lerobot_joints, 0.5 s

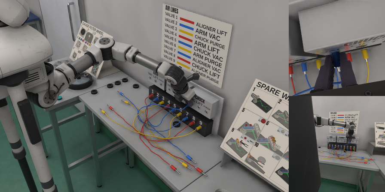R joints -10 103 98 92 107 75 -80, 800 -332 160, 50 -5 -87, -11 -99 0, 13. Torso joints 687. Camera -102 -963 917, 58 60 -55, 72 -69 -1
{"j1.pos": -9.9, "j2.pos": 103.0, "j3.pos": 97.6, "j4.pos": 91.7, "j5.pos": 106.9, "j6.pos": 75.3, "j7.pos": -79.8, "grip.pos": 11, "t1.pos": 687.1}

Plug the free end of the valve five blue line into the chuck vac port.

{"j1.pos": -9.9, "j2.pos": 103.0, "j3.pos": 97.7, "j4.pos": 92.0, "j5.pos": 107.0, "j6.pos": 75.3, "j7.pos": -80.1, "grip.pos": 25, "t1.pos": 687.0}
